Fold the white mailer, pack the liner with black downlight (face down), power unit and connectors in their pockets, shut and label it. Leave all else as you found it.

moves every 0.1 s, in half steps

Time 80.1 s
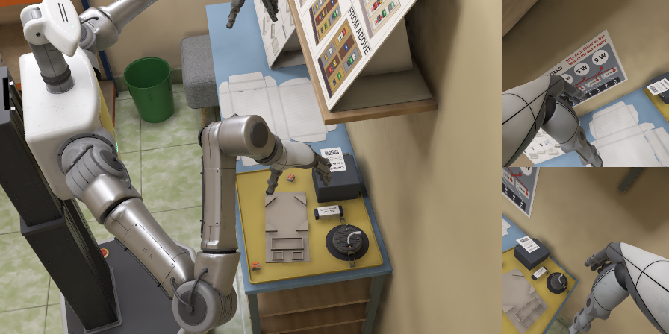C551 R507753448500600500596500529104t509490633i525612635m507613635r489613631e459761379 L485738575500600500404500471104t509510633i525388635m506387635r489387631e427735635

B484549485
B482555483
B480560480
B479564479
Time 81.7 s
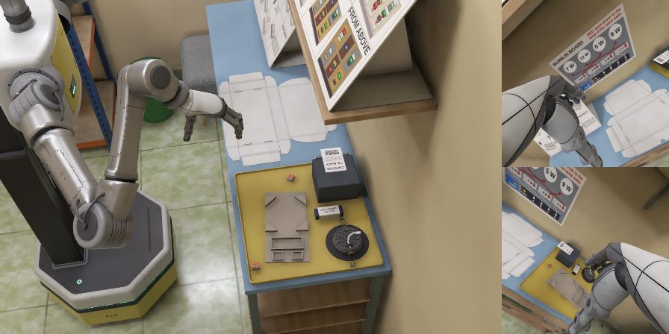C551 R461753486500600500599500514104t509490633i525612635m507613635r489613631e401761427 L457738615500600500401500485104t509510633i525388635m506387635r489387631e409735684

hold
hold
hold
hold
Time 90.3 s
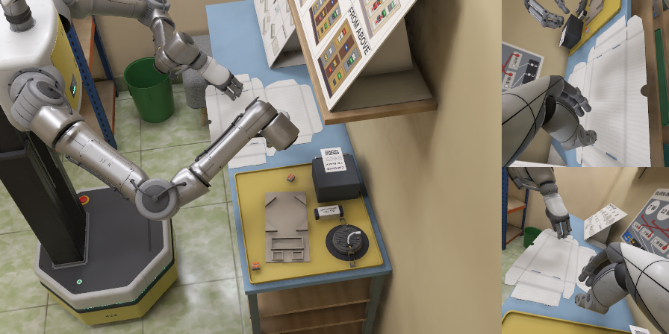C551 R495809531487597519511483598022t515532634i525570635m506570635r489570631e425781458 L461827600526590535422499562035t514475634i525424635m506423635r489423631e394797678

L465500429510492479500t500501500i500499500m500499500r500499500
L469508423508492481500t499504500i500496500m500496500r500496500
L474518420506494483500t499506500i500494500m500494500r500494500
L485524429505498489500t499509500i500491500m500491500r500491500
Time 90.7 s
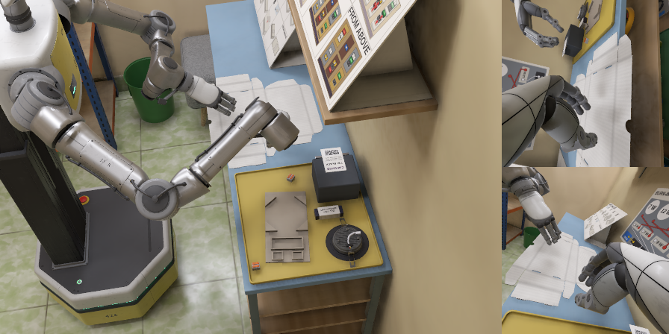C551 R495809530487597519511483598022t515532634i525570635m506570635r489570631e425781458 L456828584536583542418506558044t514479634i525419636m506419635r489419631e398805662

L497526444t498510500i500490500m500490500r500490500
L501518470t498511499i500489500m500489500r500489500
Lt498511499i500489500m500489500r500489500
Lt498510500i500490500m500490500r500490500
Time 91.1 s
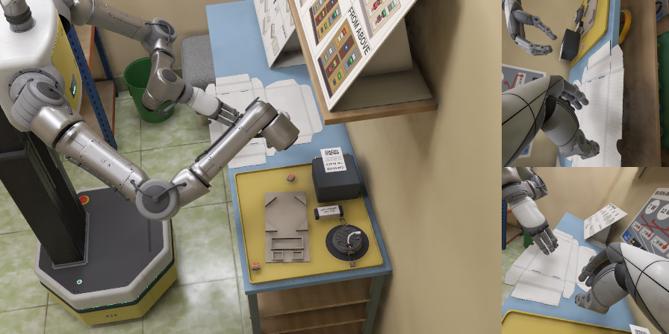C551 R495809530487597519511483598022t515532634i525570635m506570635r489570631e425781458 L456832577537582543419507558074t511494634i525404636m506404635r489403632e400808654

Lt499507500
hold
hold
R496496502
L496498504
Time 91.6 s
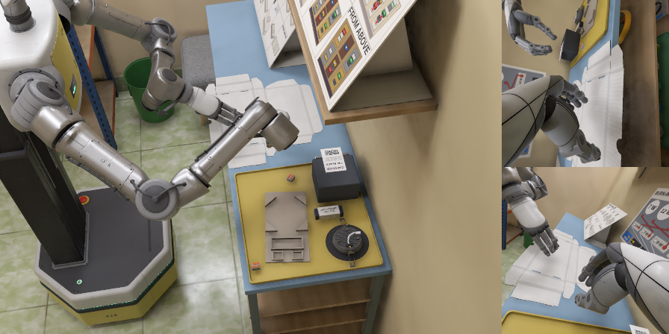C551 R495809531487597519511483598022t515532634i525570635m506570635r489570631e425781458 L456832577537582543419507558083t511499634i525399636m507399635r489399632e400808654

R496496502
hold
hold
L498514502
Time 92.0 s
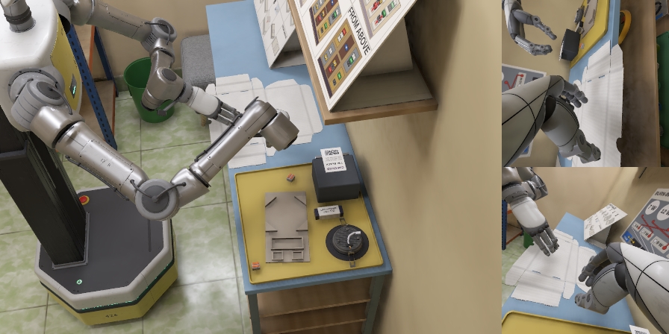C551 R495809531487597519511483598022t515532634i525570635m506570635r489570631e425781458 L456832577537582543419507558083t511499634i525399636m507399635r489399632e400808655

L498528502e494504505
L498534502e492506505
L498528502498500498500e490508505
L496518502495500490500e485510507
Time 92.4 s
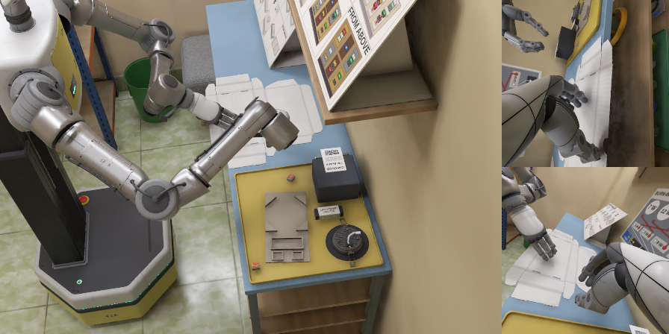C551 R495809531487597519511483598022t515532634i525570635m506570635r489570631e425781458 L456839577538582542419508558083t511499634i525399636m506399635r489399632e398809655

L494504503492500481500e481512514
L490500505489502471500
L488500505488504461500
L488500505488506453500e462518528
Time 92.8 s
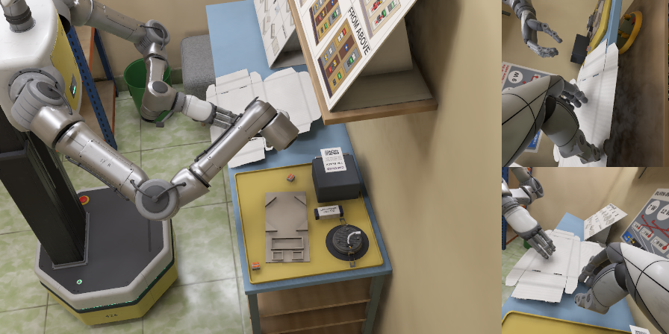C551 R495809531487597519511483598022t515532634i525570635m506570635r489570631e425781458 L455839577554576537423527557084t510499634i525399636m506399635r489399632e392813659

L486502505487508451500e465514529
L486502503488510453500e470510525
R498502504 L488502503490510459500t500499500e478506520
R510516517 L492502503493508471500e487502513
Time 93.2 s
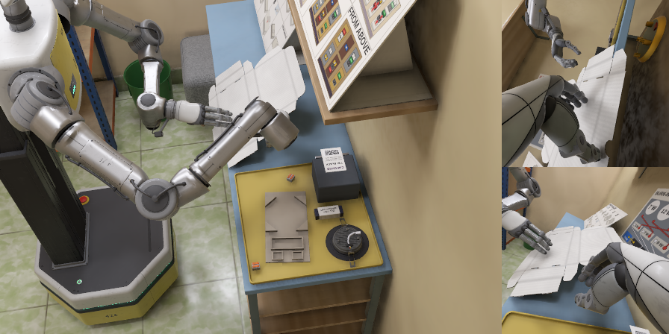C551 R494809531487597519511483598022t515532634i525570635m506570635r489570631e425781458 L453838577577557529439553559084t510500634i525399636m506399635r489399632e386815664

R521534532 L494502503496504480500
R535550551 L498502502499502490500
R542562562 L498500502t500498501
R539564575
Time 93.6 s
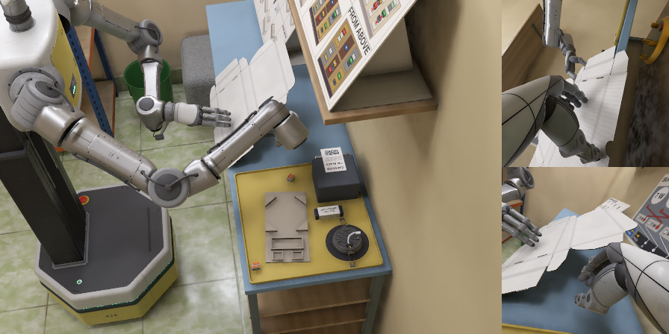C551 R502821542486597519511483598022t515532634i525570635m506570635r489570631e430784469 L453838577582550527445559559083t510499634i525399636m506399635r489399632e384816665

R530556586500500498500
R513536593 Lt500499500
R495516597 L500498500
R486502586 L502498500501498510500
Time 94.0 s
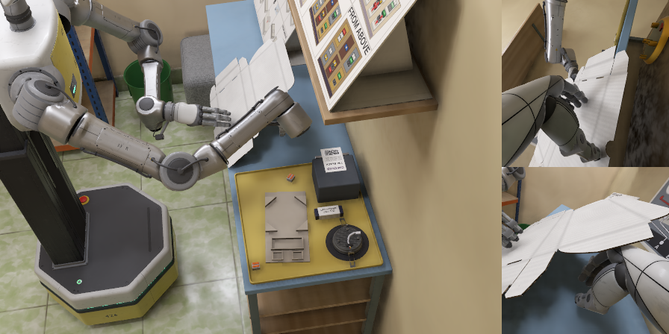C551 R504828561486597519511483598022t515532634i525570635m506570635r489570631e434787484 L453838577582550527444559559083t510499634i525399636m506399635r489399632e384816664

R486498568 L504496500504496520500
R491498537 L506496499505494532500
L510496497508492539500e526490479
L512498497510490545500t500501500e536486473
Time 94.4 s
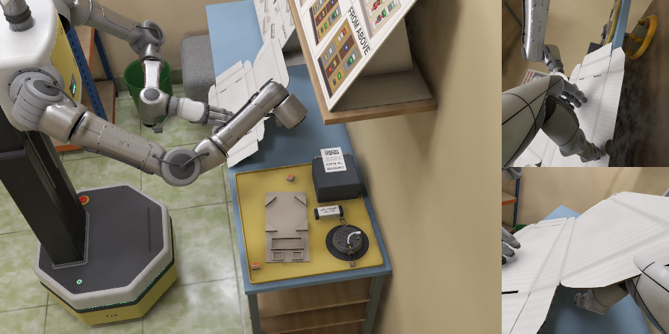C551 R502828568487597519511482598022t515532634i525570635m506570635r489570631e435788489 L454838577566567533430541558083t511498634i524399635m506399635r489399632e387815662

L512502497515492549500e541482468
L512504499514494547500
R496500500 L508504499514496539500i502502500
R482506500 L504508500511498529500i503503500
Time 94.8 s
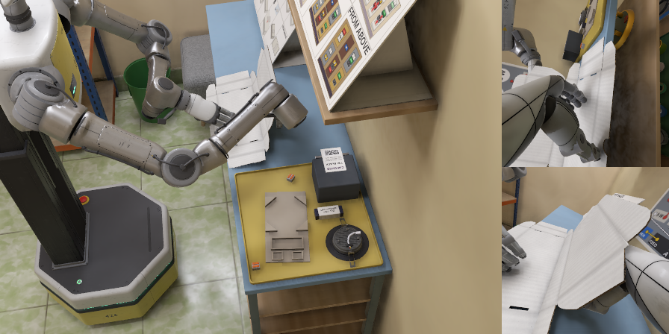C551 R502829568487597519511482598022t515532634i525570635m506570635r489570631e435788489 L456839577543581540419514558085t510499634i523397635m506399635r489399632e394812657

R468510497 L500510500508498519500i502502500
R459500496 Lt500495500i502505501m500502500
R459490496 L498506500503500506500t500491500i501508501m500503500
R459490496 L498506502t500491500
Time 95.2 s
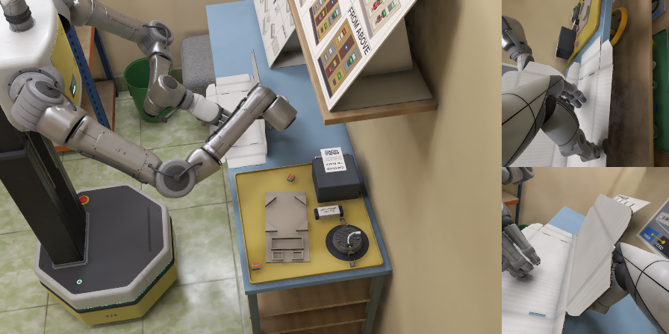C551 R494829566487597519511482598022t515532634i525570635m506570635r489570631e431792483 L455839577538582542419508557080t511495634i522397635m506401635r489399632e396811655

R461494496 Lt500494500i502507501
R462504498t500499500e486510477 Lt499498500i502505501m500499500
R466510497 Lt499500500
R470518499 Lt499501500i502504501m500498500
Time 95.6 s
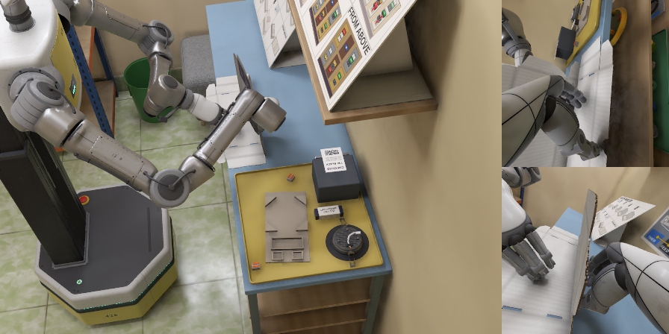C551 R487830565488597519511482598021t516532634i525570635m506570635r489570631e427795477 L455839577538582542419508558079t511494634i522397635m506401635r489399632e396811655

R474520498 Lt499502500
R480520500
R484520499 Lt499503500i503503501
R486518499
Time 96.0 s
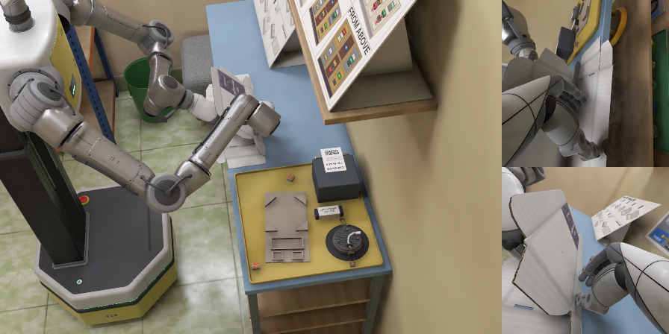C551 R484833565487597519511482598021t516533634i525570635m506570635r489570631e425797475 L455839577538582542419508558081t511496634i522397635m506400635r489399632e396811655

R488518499t500497500
R488516501t499496501
hold
Rt499495502
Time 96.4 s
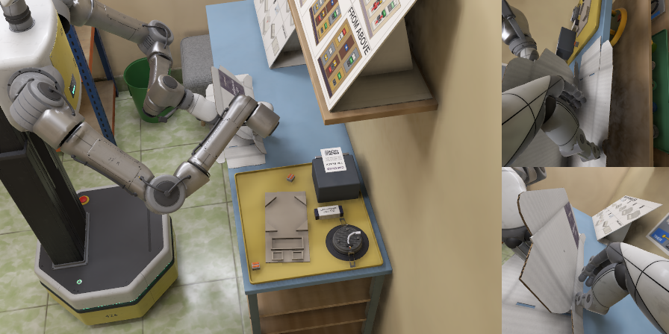C551 R484833564488598519511483598019t516534633i525570635m506570635r489570631e424798474 L455839577538582542419508558082t511497634i522397635m506400635r489400632e396811655

R490514503t499494502
hold
Rt499493502
R492514503
R500508504t499492502
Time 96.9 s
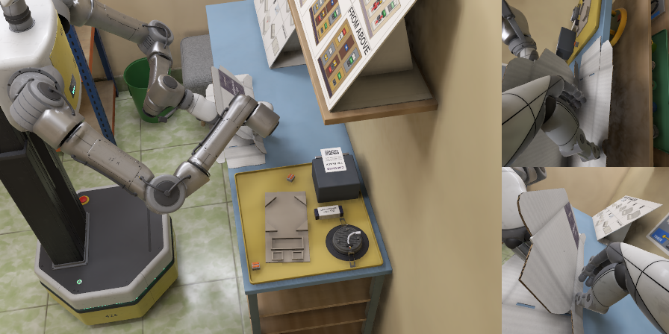C551 R484833565488598519511483598020t516534634i525570635m506570635r489570631e424798474 L455839577538582542419508558082t511497634i522397635m506400635r489400632e396811655

R513502505 Lt500499500
R531502505t499492501
R547500506t499493501
R570490501
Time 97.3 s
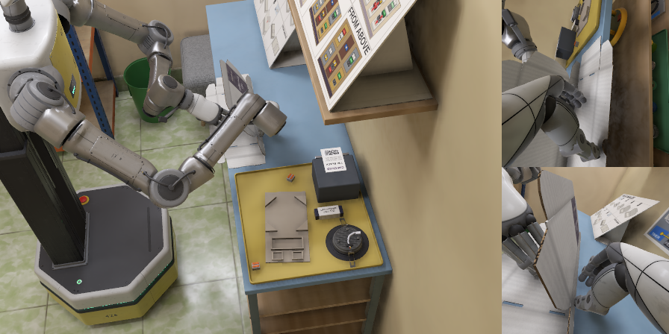C551 R489833566487597519511483598027t515527635i525570635m506570635r489570631e427796479 L455839577538582542419508558082t511497634i522397635m506400635r489399632e396811655

R585478490t500502500
R570464453500500498500t501505499 Lt499500500
R542452416500500496500t501505499
R524446391499502494500
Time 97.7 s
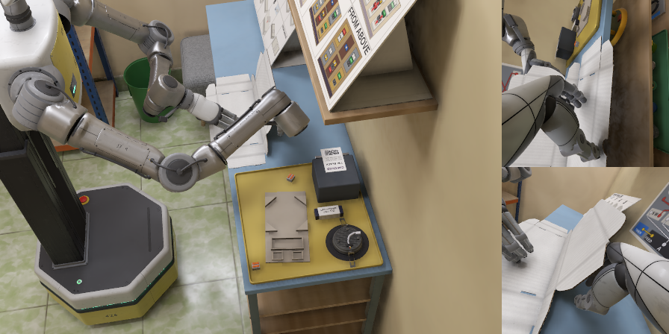C551 R504827557487597519511482598024t515530635i525570635m506570635r489570631e434787482 L455839577538583542419508558082t511497634i523397635m506400635r489399632e396811655

R515446386499502494500
R506448387499502494500t500501500
R492452396497500492500t500499500i500501500m500502500r500501500 Lt500499500i502503500
R451464424493498489500t500499500e454492414 Lt500498500
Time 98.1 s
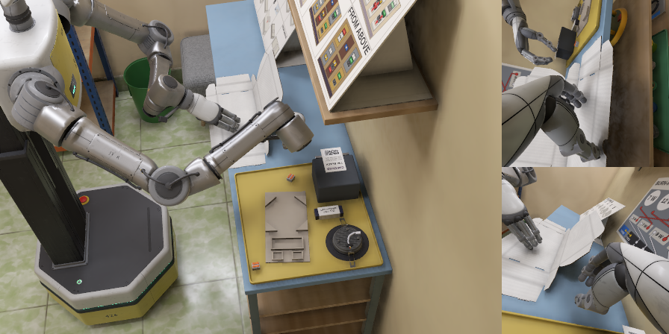C551 R506816534493598519511482598023t515531634i525570635m506570635r489570631e430782468 L455839577538582542419508558082t511497634i523397635m506400635r489399632e396811655

R405478455489498485500t500498500i500502500r500502500
R378490479486498481500i500502500m500501500r500502500 Lt500499500
R369496500486498481500m500501500r500502500 L498504502
R378502525486498483500t499496500i500504500m500504500r500504500 L500488504
